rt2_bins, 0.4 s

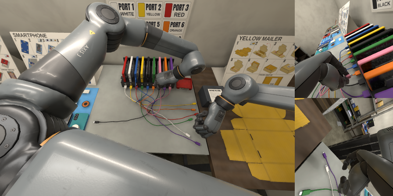R 335 -133 103, 5 47 -88, -99 -6 -8, 8, tips 17 29 108, 25 63 109, 6 44 74, -13 41 67. L 515 75 93, 15 11 -98, 40 -91 -4, 0, tips 16 -37 123, 24 -54 126, 6 -50 124, -14 -43 57. Base. Head 18 58. Camera 116 22 578, 51 17 -84, 31 -95 0

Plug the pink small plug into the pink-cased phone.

0 108 111 109 101 145 61 233 128 128 128 128 128 128 128 128 128 128 128 128 129 129 128 128 128 128 255 128 128 128 128 128 128 128 128 128 128 128 128 128 128 128 128 128
